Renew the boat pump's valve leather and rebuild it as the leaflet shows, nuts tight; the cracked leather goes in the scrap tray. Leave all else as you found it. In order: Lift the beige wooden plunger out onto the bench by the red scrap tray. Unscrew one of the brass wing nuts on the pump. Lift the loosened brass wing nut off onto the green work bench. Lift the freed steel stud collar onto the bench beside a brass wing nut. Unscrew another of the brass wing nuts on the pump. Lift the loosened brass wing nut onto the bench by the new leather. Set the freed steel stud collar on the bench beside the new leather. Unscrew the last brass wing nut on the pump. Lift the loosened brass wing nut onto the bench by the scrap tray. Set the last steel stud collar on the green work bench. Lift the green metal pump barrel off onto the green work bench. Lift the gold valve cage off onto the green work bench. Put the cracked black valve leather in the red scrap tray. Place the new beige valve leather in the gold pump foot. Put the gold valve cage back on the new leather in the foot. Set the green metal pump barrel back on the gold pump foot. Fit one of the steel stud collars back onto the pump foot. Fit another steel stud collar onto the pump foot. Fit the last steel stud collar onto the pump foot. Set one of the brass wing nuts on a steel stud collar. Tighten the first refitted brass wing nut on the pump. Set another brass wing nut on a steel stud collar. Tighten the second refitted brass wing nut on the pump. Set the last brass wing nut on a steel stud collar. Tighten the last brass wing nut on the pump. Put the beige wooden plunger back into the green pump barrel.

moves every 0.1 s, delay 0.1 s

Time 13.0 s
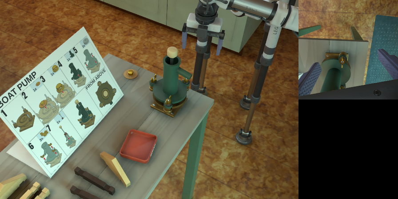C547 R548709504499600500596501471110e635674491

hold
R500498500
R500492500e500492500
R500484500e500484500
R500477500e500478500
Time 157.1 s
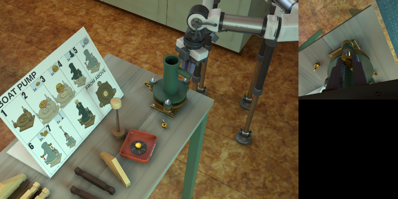C547 R536730494491599492564500423016e632670485

R500500500
hold
R500501500
R501502500
R501504500
R500505500
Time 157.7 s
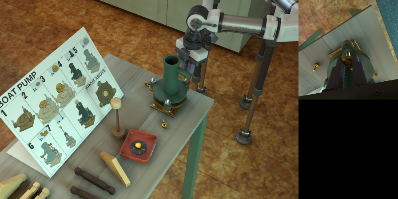C547 R536730493491599492564500423016e632670485

R500506500
R500506500
R500506500
R500506500
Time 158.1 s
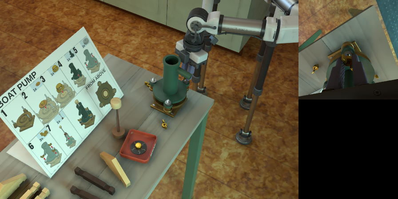C547 R536732493491599492564500423016e632671485

R500506501
hold
R500501501
R500500500
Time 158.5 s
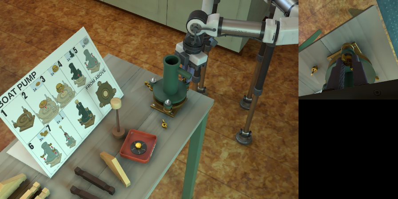C547 R536734493491599492564500423016e632672485

hold
hold
hold
hold
hold
R500500501500500500512
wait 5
R500495500
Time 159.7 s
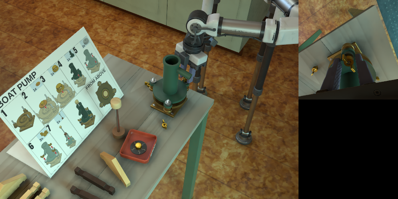C547 R536734494491599492564500423028e632672485

R500486500
R503483499499502502500
R507487496496505506500
R511494494493507510500
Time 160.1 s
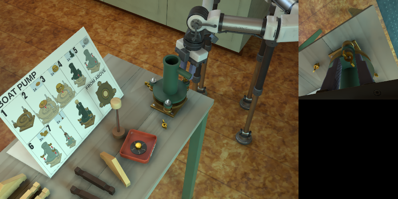C547 R536730494490599492563500422028e633670485

R514498493491509512500
R512500494493508510500
R506500497496504506500
hold
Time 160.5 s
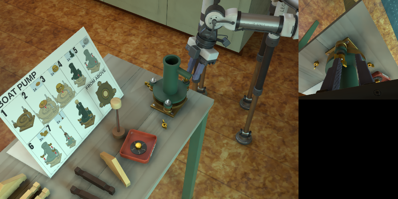C547 R541728491474595483554500416028e647672493

hold
R500500500500500499472
hold
hold
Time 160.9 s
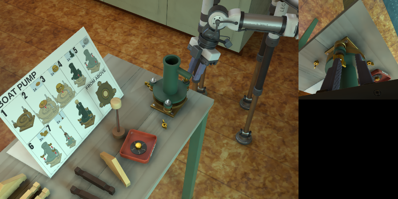C547 R542728491473595482553500415028e649673494

hold
hold
hold
R500506500
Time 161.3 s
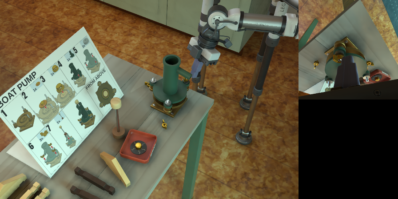C547 R542728491473595482553500415000e648673494

R500516500
R496518497
R490511492
R482503492e483506489
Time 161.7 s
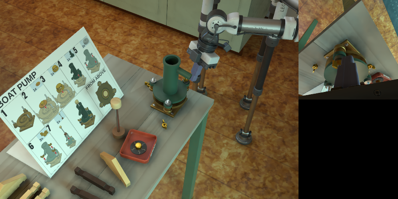C547 R541733490473595482553500415000e648675493

R474500497
R473500508
R477500523
R493500532
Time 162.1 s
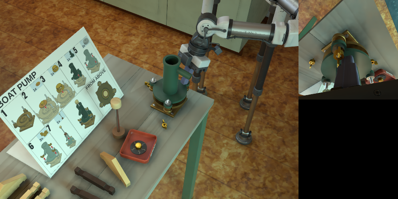C547 R532734489473595482554499416000e638676488

R513500531
R527500517e527502513
R532501499
R525501482
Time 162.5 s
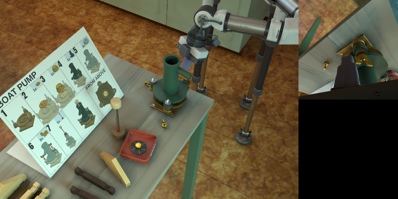C547 R535734500473595482553499415000e639676488

R514501470
R498500468
R481500473
R470500489
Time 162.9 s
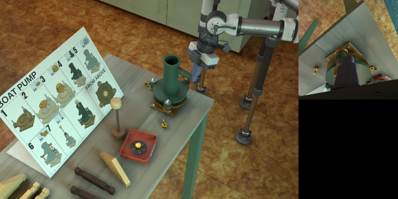C547 R541734490473595483553500415000e648676493

R469500509e468504482
R480500525500500501500e477507489
R495500533
R513501529
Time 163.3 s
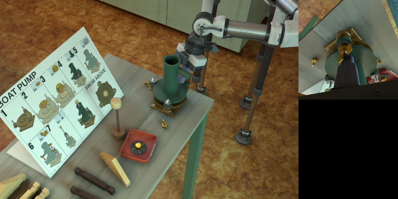C547 R530734491473595483554500416000e636677487

R527501519
R532500502
R528500483
R513501471
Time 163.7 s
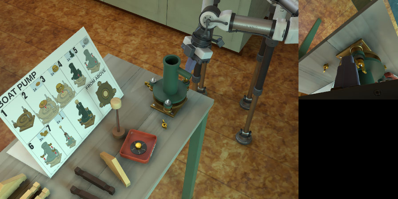C547 R539734499472594483553500415000e644676491

R495501468e496500498
R478500477e478504487
R468500492
R470500508
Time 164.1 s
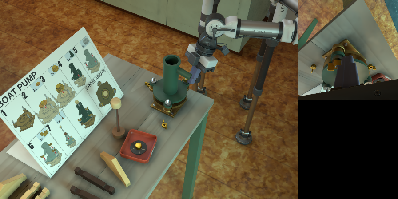C547 R539735489472595483553501415000e646676492

R478501524
R493500532
R512500531
R526500517
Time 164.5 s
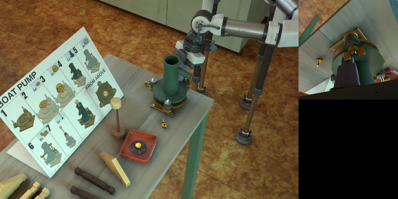C547 R530735495473595483553500415000e635676487

R532501499e535501520
R525501482
R514501470
R497500468
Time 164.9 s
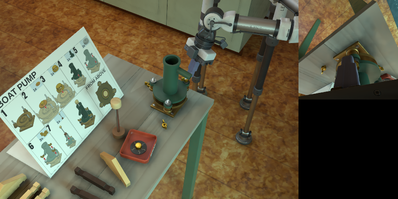C547 R541735497472594483553501415000e647677493

R480500474
R470500490
R469500509e466505482
R480500525
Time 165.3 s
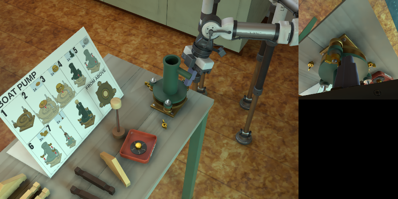C547 R535735487472595483553500415000e642676490

R497500532
R511501529
R518501520
R519500508
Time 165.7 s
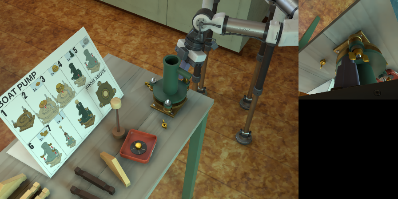C547 R532735497472594482553500415000e637677487

R516500498
R514500492
R514500489
R513501489
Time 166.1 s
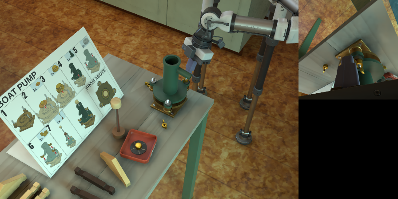C547 R538735499471594483553501415000e644676491

R511501490
hold
hold
R503500497e494501497
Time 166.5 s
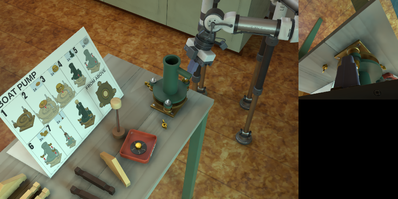C547 R539735498470594485551503414000e647676493

R498497501
R497488502
R498477500499497498500
R495470500502491499500
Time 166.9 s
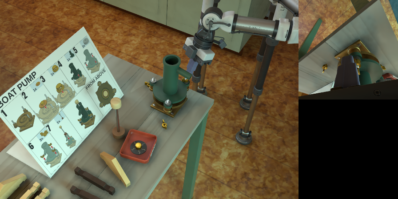C547 R538733498472594484553501415000e644676491

R489471502505482499534
R479482505509468499500
R471493507512457499500
R468502508512450498500
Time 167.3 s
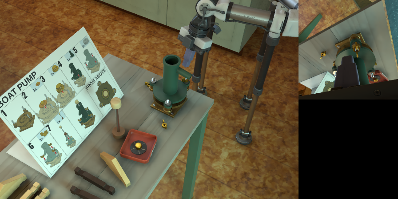C547 R534723499477596484573506432000e635670486

R467506508511447498500
R467508508509446497500
R467509509507446497500
R467513509504446496500
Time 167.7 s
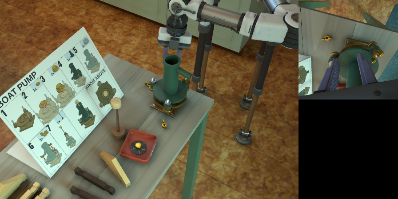C547 R520724503492599488600508500034e611670479

R468520509502446496500
R471534507501451496500
R475545506500459497500
R485545504499474498500e476527505
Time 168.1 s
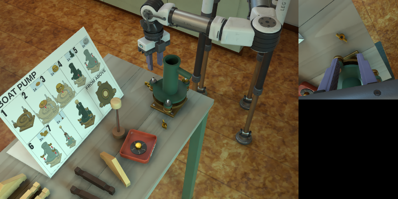C547 R507733507506599492573501568034e588673478

R493536502499488499500
R498520501499496500500
R500507500500499501500
hold
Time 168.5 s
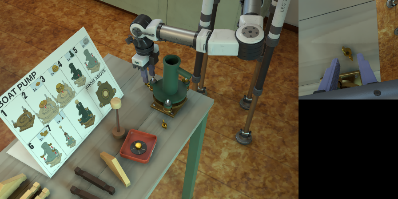C547 R503748508511599494554499584034e581682480

hold
R500509499
R500518499
R500520500
